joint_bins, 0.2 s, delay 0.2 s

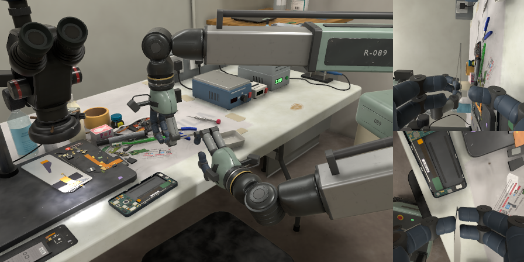R joints 14 92 194 0 -92 58, 644 -320 96, 0 0 -100, 30 -95 0, 0, tips 0 -10 129, 12 6 131, -12 6 131. L joints -24 67 118 108 -53 -120, 572 -266 105, 28 -96 0, 1 1 -100, 24, tips 0 20 129, 12 -21 130, -12 -21 130. Torso joints 546. Camera 711 415 509, -17 -87 -46, -98 21 -3

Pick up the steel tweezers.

128 128 128 128 128 128 0 128 128 128 128 128 128 128 128 128 123 130 136 129 132 128 44 128 128 128 128 128 128 128 128 128 128
